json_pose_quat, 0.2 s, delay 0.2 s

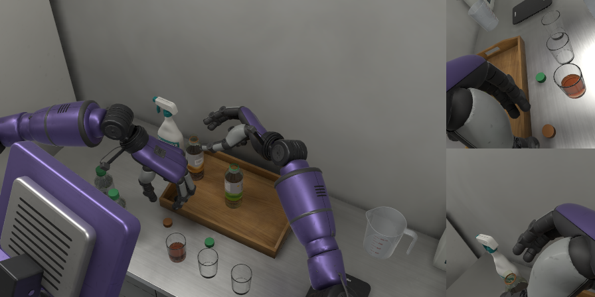R 885 81 258, -27 83 -49, 94 34 6, 80, tips 26 28 217, 41 135 219, 11 135 219, -18 70 116, -38 68 105. L 660 124 129, -3 8 -100, -35 93 8, 54, tips 26 -42 217, 41 -121 220, 11 -122 219, -17 -71 116, -38 -68 104. Camera -193 -586 1491, 61 34 -72, 49 -87 0
{"right": {"position": [0.885, 0.081, 0.258], "rotation": [0.399, -0.483, -0.716, -0.308], "gripper": 0.080, "thumb": [0.026, 0.028, 0.217], "index": [0.041, 0.135, 0.219], "middle": [0.011, 0.135, 0.219], "ring": [-0.018, 0.070, 0.116], "little": [-0.038, 0.068, 0.105]}, "left": {"position": [0.660, 0.124, 0.129], "rotation": [0.007, 0.176, -0.983, -0.042], "gripper": 0.054, "thumb": [0.026, -0.042, 0.217], "index": [0.041, -0.121, 0.220], "middle": [0.011, -0.122, 0.219], "ring": [-0.017, -0.071, 0.116], "little": [-0.038, -0.068, 0.104]}}

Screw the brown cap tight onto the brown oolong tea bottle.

{"right": {"position": [0.891, 0.119, 0.227], "rotation": [0.399, -0.457, -0.752, -0.256], "gripper": 0.081, "little": [-0.037, 0.068, 0.105]}, "left": {"position": [0.653, 0.118, 0.086], "rotation": [0.002, 0.042, -0.999, -0.011], "thumb": [0.026, -0.041, 0.218], "index": [0.041, -0.122, 0.220], "ring": [-0.017, -0.070, 0.115], "little": [-0.037, -0.069, 0.104]}}
